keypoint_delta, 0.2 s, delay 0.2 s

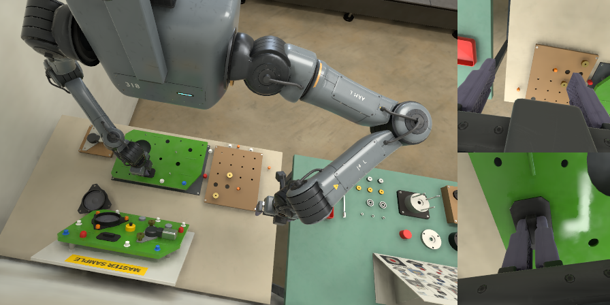R -316 1076 371, 1 100 0, 16 0 99, 11. L 190 815 141, 0 100 0, -99 0 17, 94. Base. Camera 1135, 5 92 40, 100 -5 0

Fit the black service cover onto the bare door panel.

R500506499502501511498501490 L500500500 B500500500
